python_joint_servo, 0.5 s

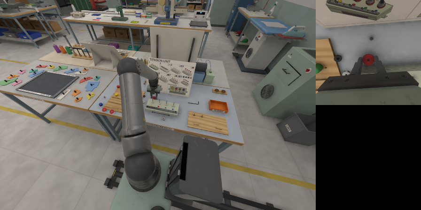R joints 63 54 -25 86 28 46 -9, 156 -584 27, 0 0 -100, -100 -2 0, 35. Torso joints 509. Base. Camera -48 75 736, 16 -62 -77, -97 -25 0
arm.servo_j([1.096, 0.944, -0.430, 1.493, 0.491, 0.808, -0.163])
arm.gripper.move(0.035)
torso.move(0.509)
base.move(0.000, 0.000, 0.000)

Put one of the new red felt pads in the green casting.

arm.servo_j([1.151, 0.766, -0.496, 1.640, 0.459, 0.851, -0.289])
arm.gripper.move(0.028)
